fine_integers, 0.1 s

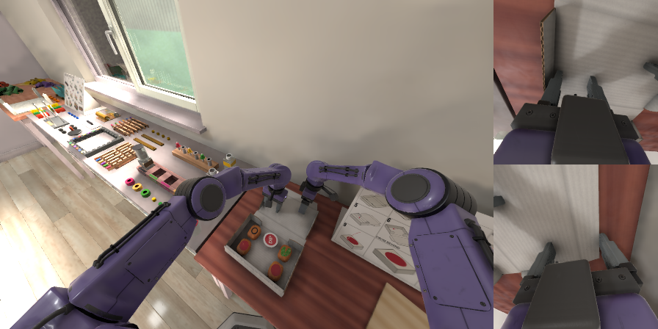R 602 -212 14, -3 1 -100, 88 -48 -3, 86. L 573 -57 15, 0 0 -100, -48 -88 0, 50. Base. Camera 129 10 667, 73 9 -67, 12 -99 0
60243,-21190,1391,-26778,-15971,331,8626,57266,-5714,1468,-30405,7818,-65,4951,0,0,0

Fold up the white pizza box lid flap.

59822,-20676,1972,-26407,-15910,534,8506,57129,-5935,61,-30467,7674,-45,4966,-12,0,2
